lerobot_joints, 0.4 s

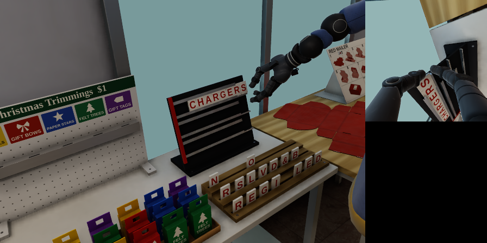R joints 85 83 -112 125 -16 -32 -44, 724 -444 224, 75 14 -65, -60 54 -59, 30, tips 0 -12 177, 15 19 178, -15 62 178. Torso joints 850. Camera 77 490 627, 69 -58 -43, -67 -74 -9
{"j1.pos": 85.4, "j2.pos": 82.5, "j3.pos": -112.2, "j4.pos": 124.8, "j5.pos": -15.8, "j6.pos": -32.2, "j7.pos": -43.9, "grip.pos": 20, "thumb_x.pos": 0.0, "thumb_y.pos": -12.3, "thumb_z.pos": 176.9, "index_x.pos": 15.2, "index_y.pos": 18.6, "index_z.pos": 177.9, "middle_x.pos": -15.2, "middle_y.pos": 62.4, "middle_z.pos": 178.2, "t1.pos": 850.5}

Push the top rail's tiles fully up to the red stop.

{"j1.pos": 84.8, "j2.pos": 80.0, "j3.pos": -111.6, "j4.pos": 125.6, "j5.pos": -16.3, "j6.pos": -35.1, "j7.pos": -42.1, "grip.pos": 20, "thumb_x.pos": 0.0, "thumb_y.pos": -12.1, "thumb_z.pos": 177.4, "index_x.pos": 15.2, "index_y.pos": 19.2, "index_z.pos": 178.0, "middle_x.pos": -15.2, "middle_y.pos": 62.5, "middle_z.pos": 178.1, "t1.pos": 850.4}
